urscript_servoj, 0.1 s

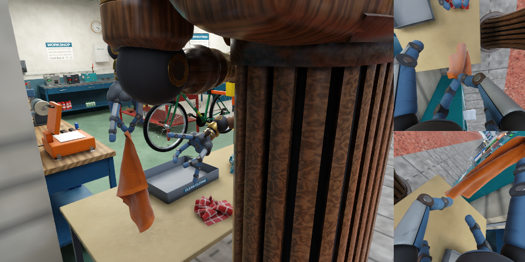R joints 81 62 -112 109 119 -54 9, 530 -156 316, 0 89 -45, 100 0 0, 49, tips 0 -35 179, 146 0 157, 0 35 179, -143 0 161. L joints -76 87 82 121 -91 -99 -8, 553 67 517, 0 0 -100, -81 -59 0, 0, tips 0 8 178, 116 0 177, 0 -10 178, -116 0 177. Torso joints 580. Base. Camera -329 498 789, 72 -63 -29, -66 -75 -3
servoj([1.4083, 1.0767, -1.9463, 1.8986, 2.0777, -0.9388, 0.1583]) # right
rq_move(190) # right
set_thumb([0.000, -0.035, 0.179]) # right
set_index([0.146, 0.000, 0.157]) # right
set_middle([0.000, 0.035, 0.179]) # right
set_ring([-0.143, 0.000, 0.161]) # right
servoj([-1.3301, 1.5104, 1.4271, 2.1035, -1.5873, -1.7242, -0.1390]) # left
rq_move(255) # left
set_thumb([0.000, 0.008, 0.178]) # left
set_index([0.116, 0.000, 0.177]) # left
set_middle([0.000, -0.010, 0.178]) # left
set_ring([-0.116, 0.000, 0.177]) # left
set_torso([0.580])
set_base([0.000, 0.000, 0.0000])

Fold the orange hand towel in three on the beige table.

servoj([1.4057, 1.0553, -1.9541, 1.8861, 2.0970, -0.9231, 0.1307]) # right
set_middle([0.000, 0.034, 0.179]) # right
set_ring([-0.146, 0.000, 0.158]) # right
servoj([-1.3317, 1.5153, 1.4295, 2.1039, -1.5918, -1.7196, -0.0077]) # left
set_thumb([0.000, -0.021, 0.157]) # left
set_index([0.115, 0.000, 0.177]) # left
set_middle([0.000, 0.031, 0.145]) # left
